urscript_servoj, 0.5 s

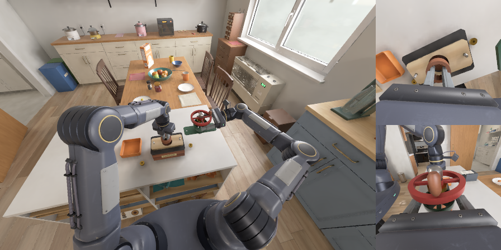R joints 64 70 82 84 -12 70 -85, 504 -193 221, 3 98 -21, 100 -3 0, 79. L joints -34 49 -13 81 -10 60 -1, 509 10 135, 0 1 -100, -51 -86 0, 18. Torso joints 508. Base. Camera 52 -20 721, 66 -15 -73, -22 -98 0
servoj([1.1190, 1.2253, 1.4251, 1.4724, -0.2020, 1.2235, -1.4837]) # right
rq_move(71) # right
servoj([-0.5924, 0.8564, -0.2356, 1.4065, -0.1676, 1.0464, -0.0223]) # left
rq_move(214) # left
set_torso([0.508])
set_base([0.000, 0.000, 0.0000])

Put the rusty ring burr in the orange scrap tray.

servoj([1.1193, 1.2262, 1.4267, 1.4717, -0.1987, 1.2242, -1.4841]) # right
rq_move(115) # right
servoj([-0.4688, 0.7488, -0.2506, 1.4055, -0.1916, 1.1092, -0.1713]) # left
rq_move(207) # left
